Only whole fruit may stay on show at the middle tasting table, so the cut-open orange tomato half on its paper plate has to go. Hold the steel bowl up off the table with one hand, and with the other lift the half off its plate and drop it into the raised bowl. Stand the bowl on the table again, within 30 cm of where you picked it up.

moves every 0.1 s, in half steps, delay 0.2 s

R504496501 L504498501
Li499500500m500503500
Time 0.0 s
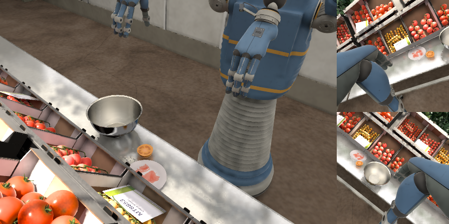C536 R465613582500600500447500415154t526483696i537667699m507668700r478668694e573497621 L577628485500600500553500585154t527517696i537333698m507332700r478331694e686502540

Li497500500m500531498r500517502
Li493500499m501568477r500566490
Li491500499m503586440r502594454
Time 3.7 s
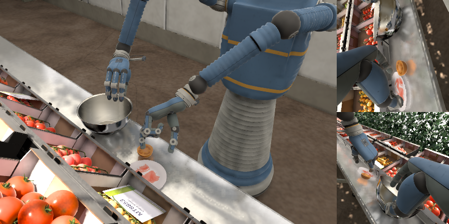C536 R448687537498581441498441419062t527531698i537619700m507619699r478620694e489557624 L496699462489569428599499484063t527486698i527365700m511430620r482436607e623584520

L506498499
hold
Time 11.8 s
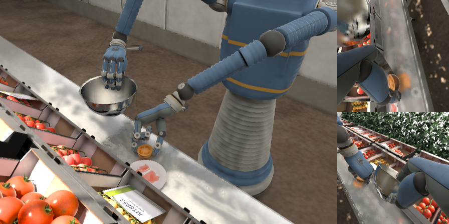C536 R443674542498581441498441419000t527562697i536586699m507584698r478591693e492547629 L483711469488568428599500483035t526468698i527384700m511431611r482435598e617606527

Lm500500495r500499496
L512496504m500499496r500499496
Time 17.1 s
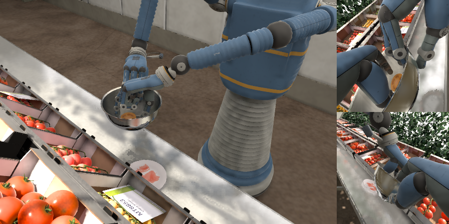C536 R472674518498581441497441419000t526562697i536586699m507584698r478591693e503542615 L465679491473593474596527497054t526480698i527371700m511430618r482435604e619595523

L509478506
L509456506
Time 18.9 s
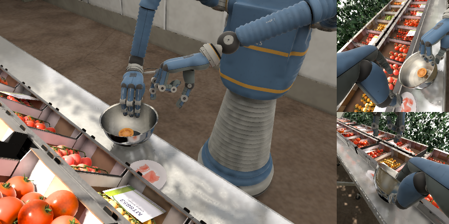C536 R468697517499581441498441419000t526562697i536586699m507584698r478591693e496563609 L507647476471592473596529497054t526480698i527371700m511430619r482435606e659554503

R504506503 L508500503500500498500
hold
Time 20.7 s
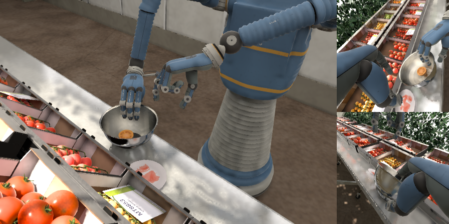C536 R468700517498581441498441419048t526538698i537611699m507612699r478612693e495566608 L509647476473593474596527497054t526480698i527371700m511430619r482435606e661555501

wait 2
R504488503
R503478507
R504456513
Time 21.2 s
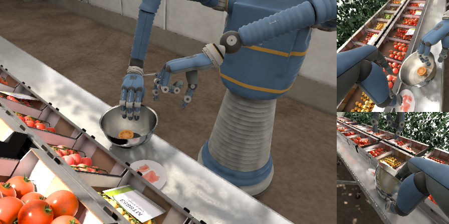C536 R468700517498581441498441419050t526537698i537612699m507613699r478613693e495566608 L509648476473593474596527497054t526480698i527371700m511430619r482435606e661555501

R503436519
R504410525
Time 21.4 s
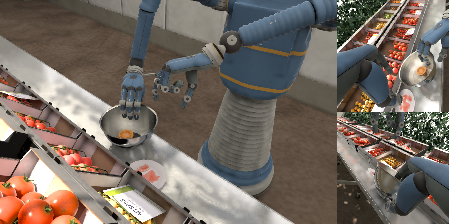C536 R468699517498581441498441419050t526537698i537612699m507613699r478613693e495565608 L509648476473593474596527497054t526480698i527371700m511430619r482435606e661555501

R506390529
R506380539
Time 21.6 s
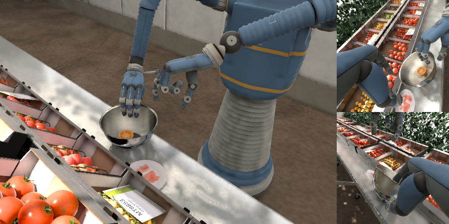C536 R468695518498581441498441419050t526537698i537612699m507613699r478613693e496561610 L509648476473593474596527497054t526480698i527371700m511430619r482435606e661555501

R504378551
R506388568
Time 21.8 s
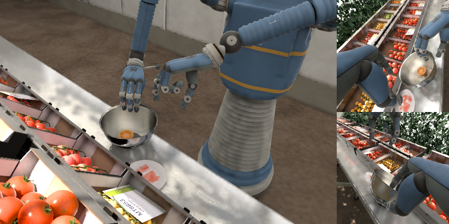C536 R468688521498581441498441419050t526537698i537612699m507613699r478613693e497554613 L509648476473593474596527497054t526480698i527371700m511430619r482435606e661555501

R505402582
R505420584
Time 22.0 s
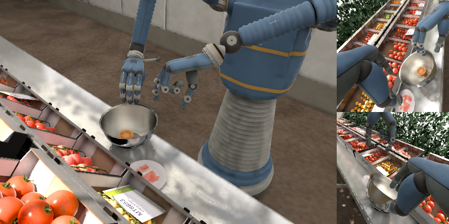C536 R468678524498581441498441419050t526537698i537612699m507613699r478613693e499546617 L509648476473593474596527497054t526480698i527371700m511430619r482435606e661555501

R504436578
R505454557
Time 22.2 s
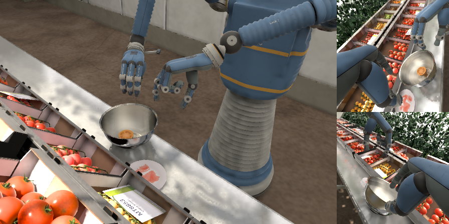C536 R468670530498581441498441419050t526537698i537613699m507613699r478613693e501538622 L509648476473593474596527497054t526480698i527371700m511430619r482435606e661555501

R504468539
R505482521
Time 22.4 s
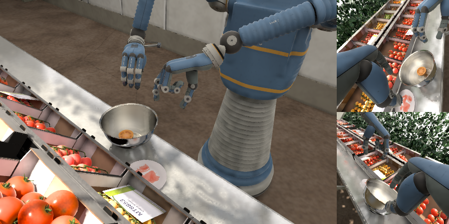C536 R468664536497581441498441419050t526537698i537612699m507613699r478613693e502533627 L509647476473593474596527497054t526480698i527371700m511430619r482435606e661555501

hold
hold
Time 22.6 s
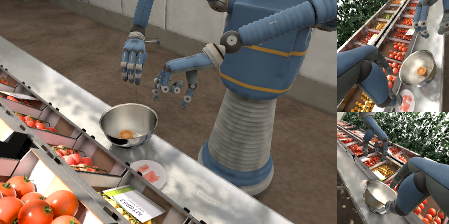C536 R469662540498581441498441419050t526537698i537613699m507613699r478613693e503530630 L509647476473593474596527497054t526480698i527371700m511430619r482435606e661555501

hold
hold
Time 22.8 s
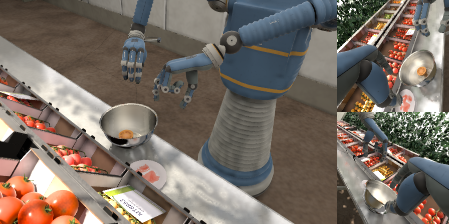C536 R469661541498581441498441419050t526537698i537612699m507613699r478613693e503529630 L509648476473593474596527497054t526480698i527371700m511430619r482435606e661555501

hold
hold
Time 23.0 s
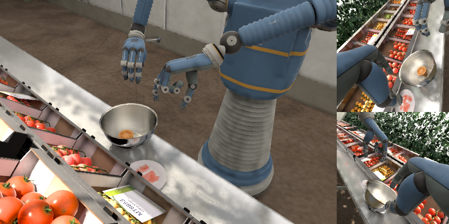C536 R469661541498581441498441419050t526537698i537612699m507613699r478613693e503529630 L509648476473593474596527497054t526480698i527371700m511430619r482435606e661555501

hold
hold
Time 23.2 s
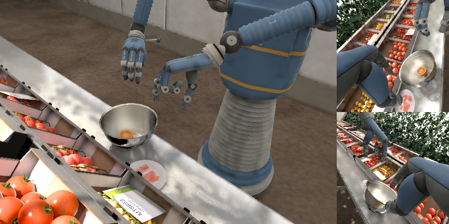C536 R469661542498581441498441419050t526537698i537612699m507613699r478613693e503529631 L509647476473592474596527497054t526480698i527371700m511430619r482435606e661555501

hold
hold
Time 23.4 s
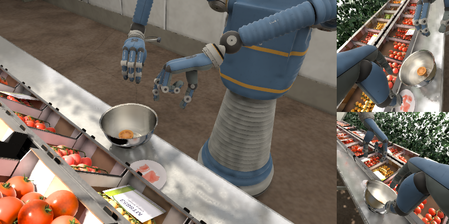C536 R469661542498581441498441419050t526537698i537612699m507613699r478613693e503529631 L509647476473592474596527497054t526480698i527371700m511430619r482435606e661555501

hold
hold
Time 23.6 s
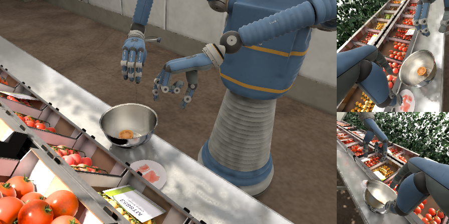C536 R469661541498581441498441419050t526537698i537613699m507613699r478613693e503529631 L509647476473592474596527497054t526480698i527371700m511430619r482435606e661555501

done
